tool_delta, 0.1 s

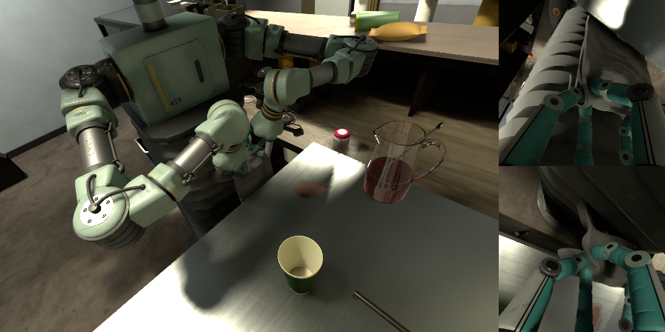R -134 500 531, -20 91 36, 72 -12 69, 14, tips 0 5 143, 16 12 144, -14 15 143. L -48 499 616, -35 91 20, 25 30 -92, 14, tips 0 20 144, -6 2 143, -19 -5 143. Camera 1519, -10 68 73, 99 15 0

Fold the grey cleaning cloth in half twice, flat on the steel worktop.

R458498504500493499501t500520484i473482481m522480483 L521536504494504502503t500479488i475515474m529510482
